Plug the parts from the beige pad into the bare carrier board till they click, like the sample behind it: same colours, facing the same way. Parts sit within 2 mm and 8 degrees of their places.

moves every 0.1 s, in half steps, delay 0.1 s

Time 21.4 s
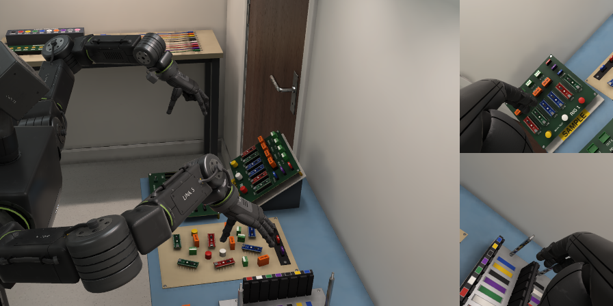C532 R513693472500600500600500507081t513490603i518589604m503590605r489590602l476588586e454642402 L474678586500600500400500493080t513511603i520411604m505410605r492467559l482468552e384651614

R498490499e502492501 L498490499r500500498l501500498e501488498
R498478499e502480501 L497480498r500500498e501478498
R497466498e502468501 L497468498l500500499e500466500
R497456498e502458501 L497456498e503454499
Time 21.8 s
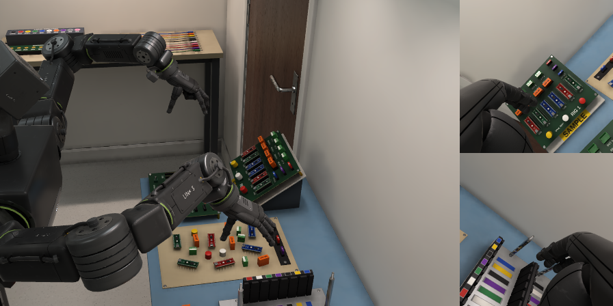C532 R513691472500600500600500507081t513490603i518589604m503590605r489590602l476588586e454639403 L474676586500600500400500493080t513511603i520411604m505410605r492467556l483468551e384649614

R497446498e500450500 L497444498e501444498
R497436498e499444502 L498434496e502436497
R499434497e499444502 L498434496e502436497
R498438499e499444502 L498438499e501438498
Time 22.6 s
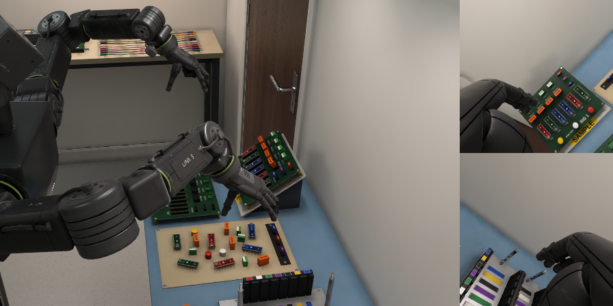C532 R513673472500600500600500507081t513490603i518589604m503590605r489590602l476588586e454622403 L474658586500600500400500493080t513511603i520411604m505410605r492467556l482467550e384630614

R498446496e502448501 L497446498e501446498
R499448497e502450501 L497448498e502446501
R498446499e502446501 L497444498e503444499
R498446499e502446501 L497444498e503444499
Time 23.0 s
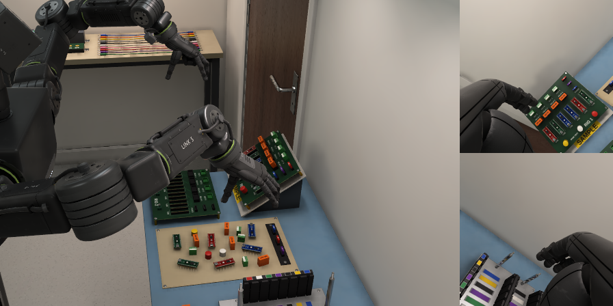C532 R513665472500600500600500507081t513490603i518589604m503590605r489590602l476588586e454613402 L474649586500600500400500493080t513511603i520411604m505410605r492467556l482467550e384622614

R497446498e502446501 L497444498e503444499
R497444498e502446501 L497444498e503442499
R497442498e502444501 L497442498e501440498
R497440498e502444501 L498440496e501438498
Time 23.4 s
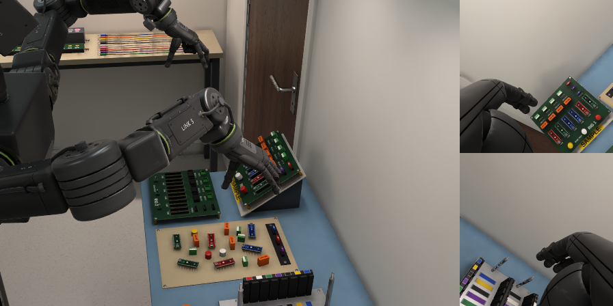C532 R513656472500600500600500507081t513490603i518589604m503590605r489590602l476588586e454604402 L474640586500600500400500493080t513511603i520411604m505410605r492467556l482467550e384613614

R498444496e502444501 L499442497e503440499
R498442496e502444501 L498440499e503440499
R499444497e502444501 L497442498e503442499
R498442499e502444501 L497442498e501440498
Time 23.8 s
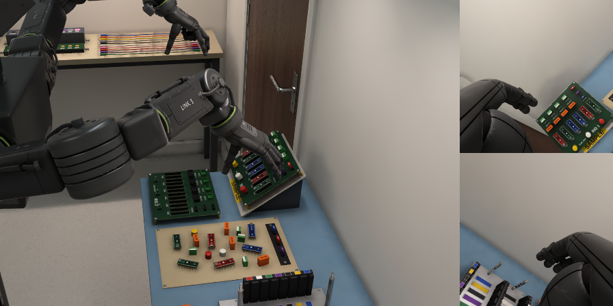C532 R513648472500600500600500507081t513490603i518589604m503590605r489590602l476588586e454597402 L474632586500600500400500493080t513511603i520411604m505410605r492467556l482467550e384606614

R498442499e502444501 L497444498e501440498
R497442498e502444501 L497442498e501440498
R497442498e502444501 L497442498e501440498
R497442498e502444501 L497442498e503442499
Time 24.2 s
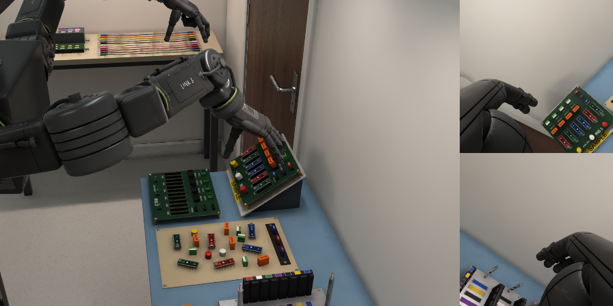C532 R513639472500600500600500507081t513490603i518589604m503590605r489590602l476588586e454588403 L474623586500600500400500493080t513511603i520411604m505410605r492467556l482467550e384597614

R498448496e502446501 L497448498e502444501
R498456496e502450501 L497456498e503452502
R498468496e502462501 L498468496e502464501
Re502478501 L498480496e502476501
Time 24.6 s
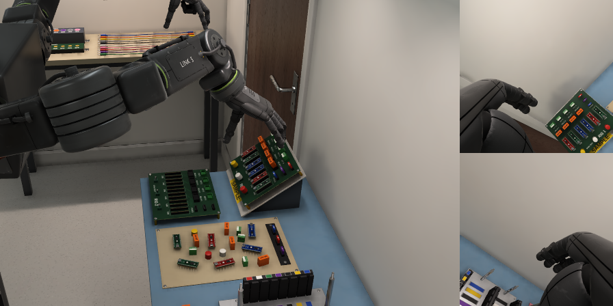C532 R513630472500600500600500507081t513490603i518589604m503590605r489590602l476588586e454577402 L474614586500600500400500493080t513511603i520411604m505410605r492467556l482467550e384587614

hold
L497494498
hold
hold
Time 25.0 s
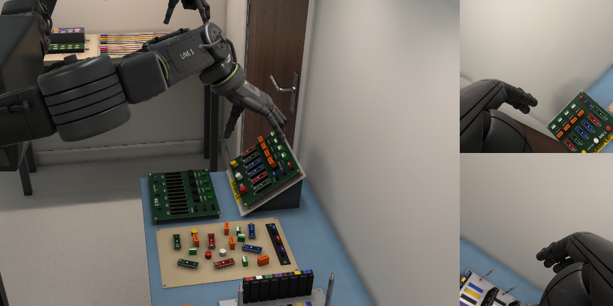C532 R513628472500600500600500507081t513490603i518589604m503590605r489590602l476588586e454576402 L475613586500600500400500493080t513511603i520411604m505410605r492467556l482467550e384586614

R497496498 B501500498
B506501488
B513503471
B520505454
B526506442
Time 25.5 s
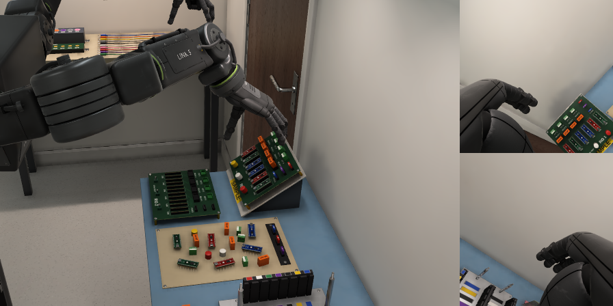C532 R514627465500600500600500501081t513490603i518589604m503590605r489590602l476588586e452576398 L482612581500600500400500499080t513511603i520411604m505410605r492467556l482467550e399586614

B530506437
B529505437
B526505443
B520504454
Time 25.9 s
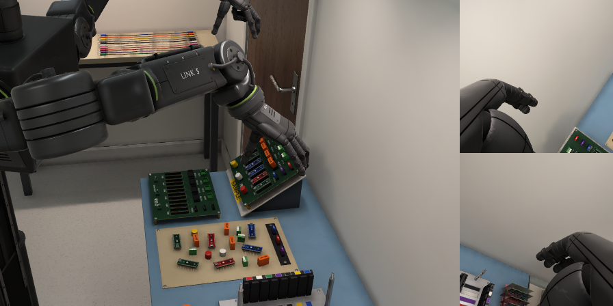C532 R523629442499600500598501483081t513490603i518589604m503590605r489590602l476588586e447576387 L512613562499600500401499517080t513511603i520411604m505410605r492467556l482467550e434586610

B513503471
B505501488
hold
hold
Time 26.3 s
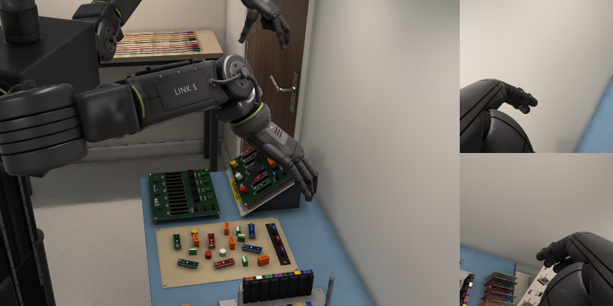C532 R522628431500600500597500475081t513490603i518589604m503590605r489590602l476588586e444576384 L521613552500600500403500525080t513511603i520411604m505410605r492467556l482467550e443587608

hold
hold
hold
hold
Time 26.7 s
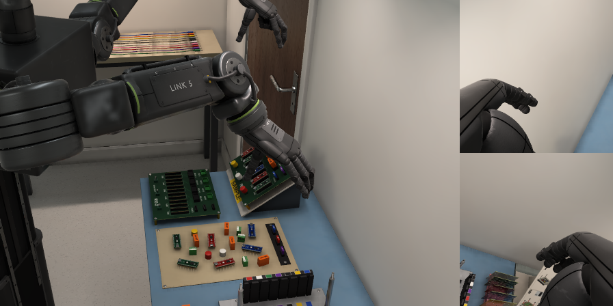C532 R522628432500600500597500476081t513490603i518589604m503590605r489590602l476588586e445576385 L520613553500600500403500524080t513511603i520411604m505410605r492467556l482467550e443586608

hold
hold
E497499
E483493
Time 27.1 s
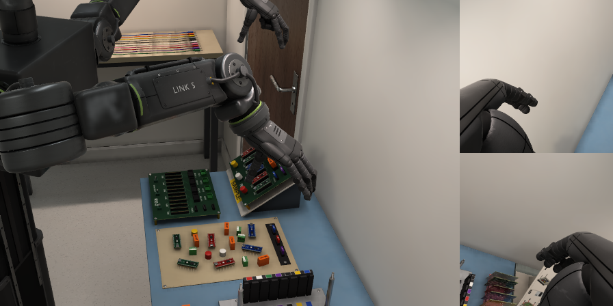C532 R522628432500600500597500476081t513490603i518589604m503590605r489590602l476588586e444576384 L520613552500600500403500524080t513511603i520411604m505410605r492467556l482467550e443586608

R499500498 E463485
E451481
E458484
hold
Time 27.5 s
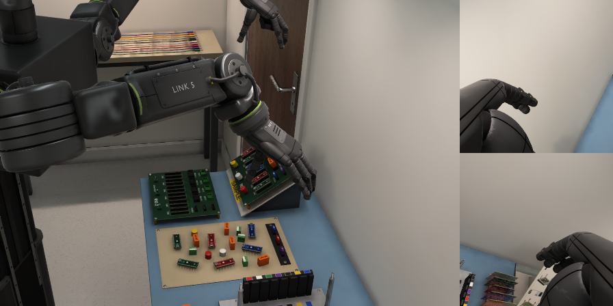C532 R522628432500600500597500476081t513490603i518589604m503590605r489590602l476588586e445576385 L521613552500600500403500524080t513511603i520411604m505410605r492467556l482467550e443586608

hold
hold
hold
hold
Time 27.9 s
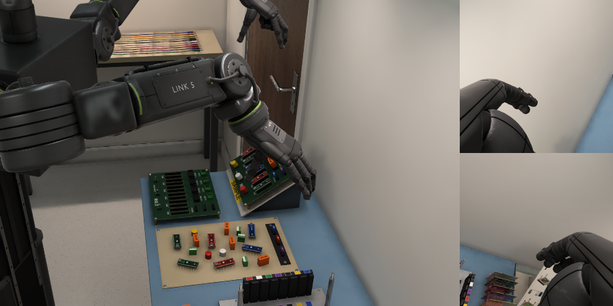C532 R522628432500600500597500476081t513490603i518589604m503590605r489590602l476588586e444576384 L521613552500600500403500524080t513511603i520411604m505410605r492467556l482467550e443586608

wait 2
L498504500
L502522504502498502500
L511556511502496502500e514532505
L519598519504492504500e519562511
L521642525506488506500e527596512
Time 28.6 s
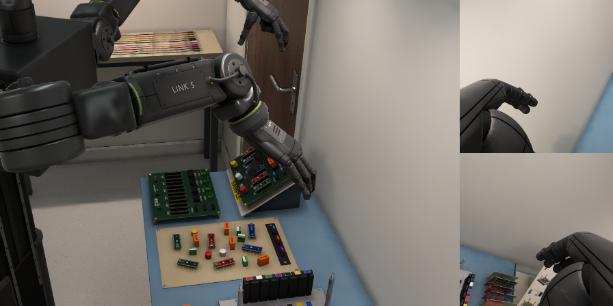C532 R522628432500600500597500476081t513490603i518589604m503590605r489590602l476588586e445576384 L522618553499600501403499523080t513511603i520411604m505410605r492467556l482467550e445590608

L517684527508486508500e523622511
Re502502500 L503720522510484509500e514646507
L479750511510484509500e498668498
L448766495508484506500e471686488
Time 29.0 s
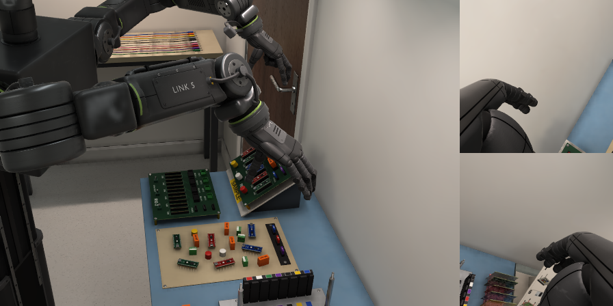C532 R522628432500600500597500476081t513490603i518589604m503590605r489590602l476588586e445576384 L525647558493600504401493515080t513511603i520411604m505410605r492467556l482467550e448612610

L415770477506482504500e443694475
L382758457504482502500e412694459
L357734438502480500500e385684444
L338700423500480496500e362666428
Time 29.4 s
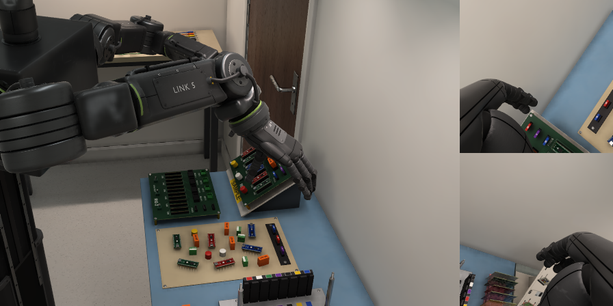C532 R522628432500600500597500476081t513490603i518589604m503590605r489590602l476588586e444576384 L512690555490599506401489506080t513511603i520411604m505410605r492467556l482467550e436643605

L333660413496478494500e344640415
L335618411495476490500e337610407
L349578414495472490500e341580403
L366546423497472488500e353552406
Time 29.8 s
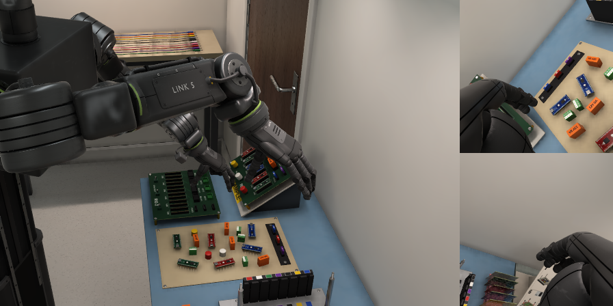C532 R522628432500600500597500476081t513490603i518589604m503590605r489590602l476588586e445576384 L486716541493600503400493494080t513511603i520411604m505410605r492467556l482467550e411663591

L389522434497474490500e373532413
L413508447499478490500e394516424
L436498462498482492500e419508439
L459496476498488494500
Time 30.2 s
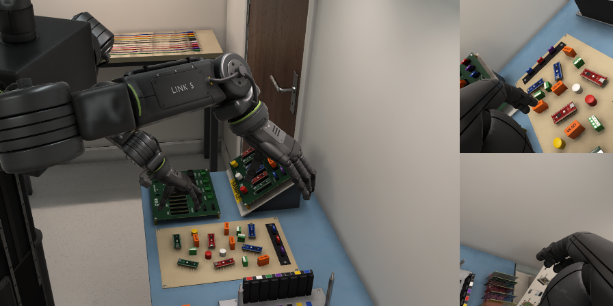C532 R522628432500600500597500476081t513490603i518589604m503590605r489590602l476588586e445576385 L469721530498600500402498480080t513511603i520411604m505410605r492467556l482467550e392667578

L477496489
L490498495
L496500500500498500500
hold
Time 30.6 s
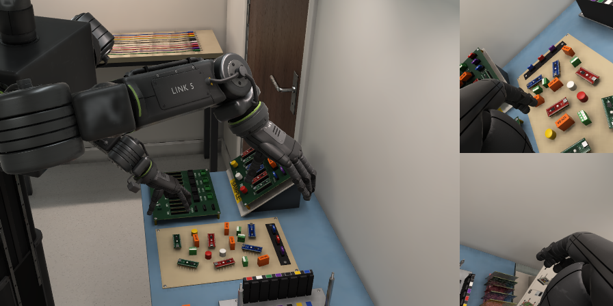C532 R522628432500600500597500476081t513490603i518589604m503590605r489590602l476588586e445577385 L465720528500600500403500476080t513511603i520411604m505410605r492467556l482467550e389667576

hold
L498498500
L504500506500502500500t500495501i500508501m500505500
L517506519500504500500t500490501i500513501m500511500
L525528527500506500500t500489501i500514501m500512500
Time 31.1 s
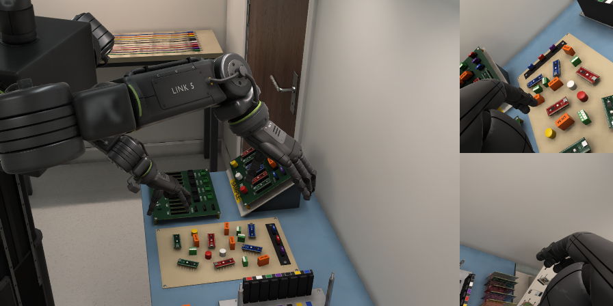C532 R522628432500600500597500476081t513490603i518589604m503590605r489590602l476588586e445577385 L466720528500600500403500475080t513510603i520413605m505411605r492467556l482467550e389667576

L525560527500508500500t500487500i500511500m500512500
L517588519500508500500t500488500i500511500m500512500
L509598513500508500500t500488500i500505500m500512500
L504594506500508500500t500494500i500504500m500505500e521514491
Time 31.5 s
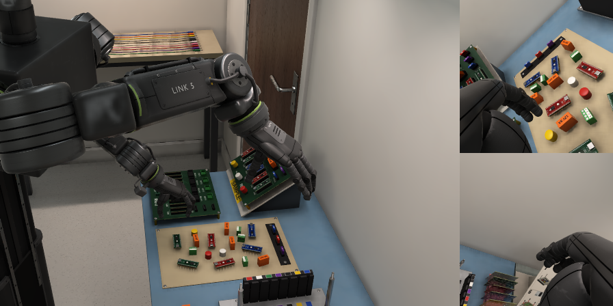C532 R522628432500600500597500476081t513490603i518589604m503590605r489590602l476588586e445577385 L470730532500600500402500480051t513493604i520431606m505428605r492467556l482467550e393668578

L500578502500508500500t500495500i500503500m500504500
L498556502500508498500r500499499
L498532500t499500500
Lt500498500i500502500m500502500
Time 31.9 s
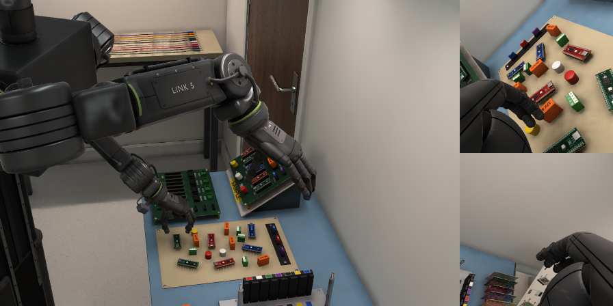C532 R522628432500600500597500476081t513490603i518589604m503590605r489590602l476588586e445576384 L470742533500600500401500484040t513487605i520434606m505434605r492466556l482467550e395669576

L498504500500500500500t500499500i500501500m500501500
Lt500499500
Li500499500
hold
hold
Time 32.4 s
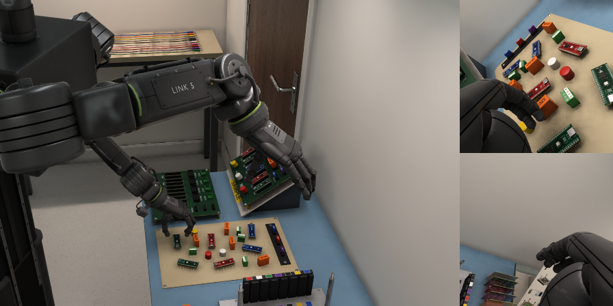C532 R522628432500600500597500476081t513490603i518589604m503590605r489590602l476588586e445576384 L470743533500600500401500484039t512486605i520434606m505435605r492466555l482467550e395670576

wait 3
L498514500t500495500i500505500m500505500
L496530500
L496538500t500495500i500506500m500505500
L496536500t500496500i500506500m500505500
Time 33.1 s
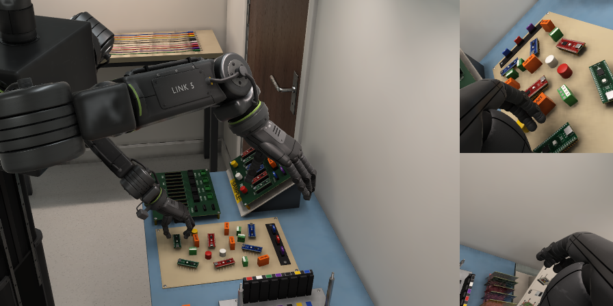C532 R522628432500600500597500476081t513490603i518589604m503590605r489590602l476588586e445576384 L470746533500600500401500484031t513483605i520439606m505439605r492466555l482467550e395670575

L498526500t500496500i500506500m500505500
L498516500t500496500i500506500m500505500
L500508500t500495500i500506500m500505500
Lt500495500i500506500m500505500
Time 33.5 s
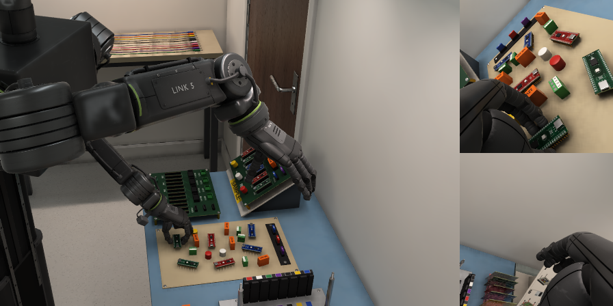C532 R522628432500600500597500476081t513490603i518589604m503590605r489590602l476588586e445576384 L470751533500600500401500484020t513478605i520446606m505445605r492466555l482467550e396672573

Lt500498500i500506500m500505500
Lt500497499i500503499m500501499
Lt501492498i499504498m500502498r500500499l500500499
Lr500500497l501500498
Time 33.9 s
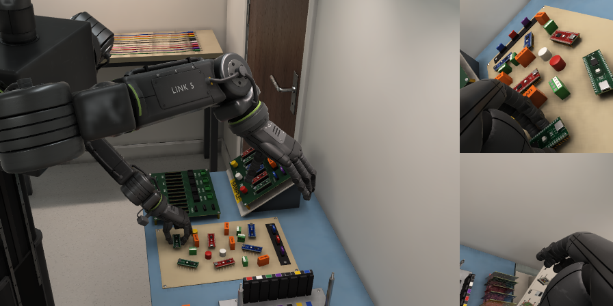C532 R522628432500600500597500476081t513490603i518589604m503590605r489590602l476588586e445576385 L470750533500600500401500484018t512478605i520449606m505447605r492466555l482467550e396672573

Lt501491498m500503499e519498519
L498502500l501500498e548492543
Li500504499r500500498l500500498e575486562
Le593482565
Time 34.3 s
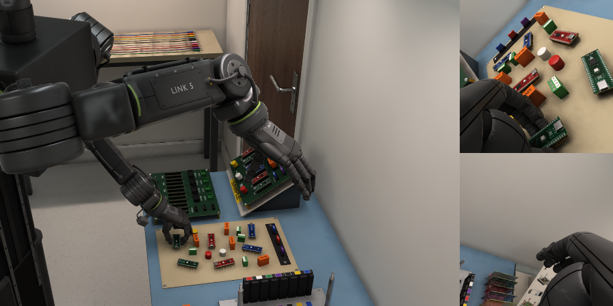C532 R522628432500600500597500476081t513490603i518589604m503590605r489590602l476588586e445576385 L470751532500600500401500484017t512477604i520448605m505447605r492466552l483467548e398671575

Le601478562
Lr500499498l500499499e603478554
Le606476544
L498500502e602476534
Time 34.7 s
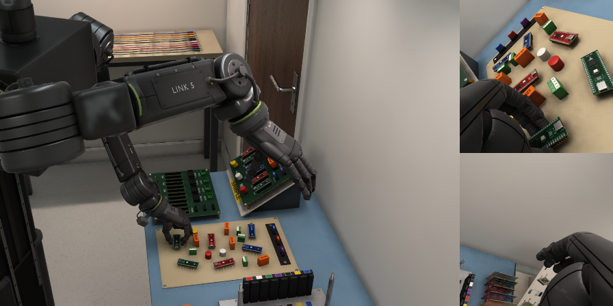C532 R522628432500600500597500476081t513490603i518589604m503590605r489590602l476588586e445576385 L470751532500600500401500484017t512477604i520448605m505447605r492465550l482466546e417668587

L498486504e583474529
L498464504500502502500
L497438520501514512500
L496418542501532524500
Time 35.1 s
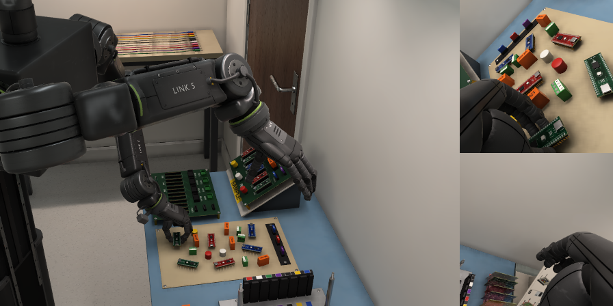C532 R522628432500600500597500476081t513490603i518589604m503590605r489590602l476588586e445576384 L470746533499600500401499486017t512477604i520448605m505447605r492465550l482466546e428663592

L492422574504556532500
L488436606508578534500
L485458627513594527500
L482476641513600519500
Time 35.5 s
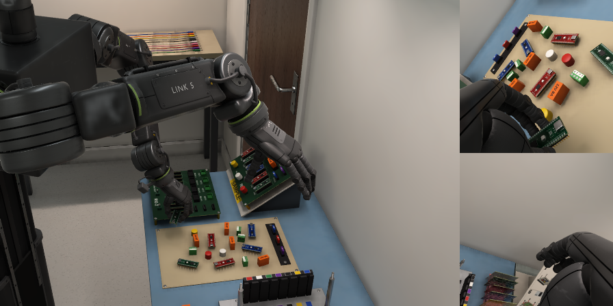C532 R522628432500600500597500476081t513490603i518589604m503590605r489590602l476588586e445576384 L468736548483598508404482522017t512477604i520448605m505447605r492465550l482466546e438640606

L480488645512602507500
L478492647506602496500
L477494627502588494500t502492498l500500499
L479496595500568494500
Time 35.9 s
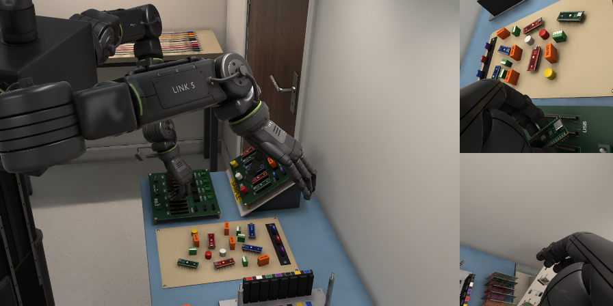C532 R522628432500600500597500476081t513490603i518589604m503590605r489590602l476588586e445576384 L466734571492598520429480568017t513477604i520448605m505447605r492465550l482466546e442621611

L480500569498548496500
L485500553498538496500
L487500547496532496500
L489500545496532496500
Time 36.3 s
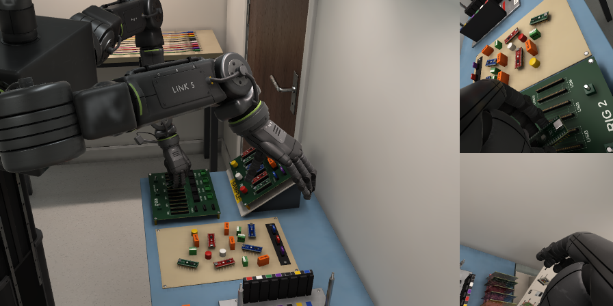C532 R522628432500600500597500476081t513490603i518589604m503590605r489590602l476588586e445576384 L465734581499598520447483583017t513477604i520448606m505447605r492465550l482466545e442617611

L489500545496532496500
L483502547492534494500
L484502535492526496500
hold
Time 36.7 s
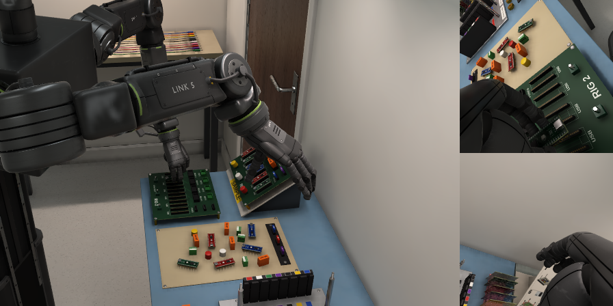C532 R522628432500600500597500476081t513490603i518589604m503590605r489590602l476588586e445576384 L464735588506598517460486591017t513477604i520448606m505447605r492465550l482466545e442616611

L492500506496508500500
hold
L496498498
hold
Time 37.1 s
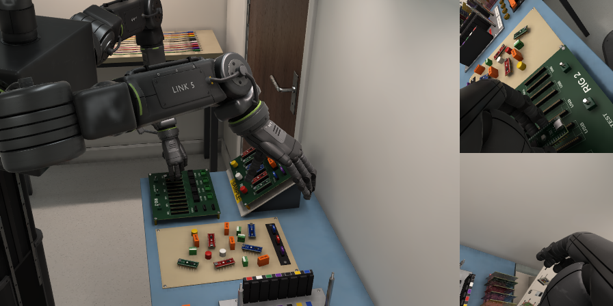C532 R522628432500600500597500476081t513490603i518589604m503590605r489590602l476588586e445576384 L463735589507599514465489593017t513477604i520448606m505447605r492465550l482466545e442616611

hold
hold
hold
L496498496
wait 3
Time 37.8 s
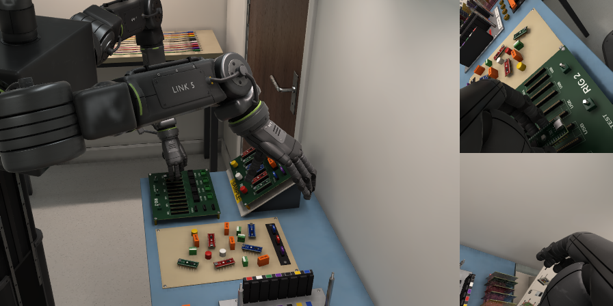C532 R522628432500600500597500476081t513490603i518589604m503590605r489590602l476588586e445576384 L463735589507599514465489593017t513477604i520448606m505447605r492465550l482466545e442616611

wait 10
L494498500500500498500
L478496499496506498500t500493499i499505499
L460494504494512496500
L447496517490518495500
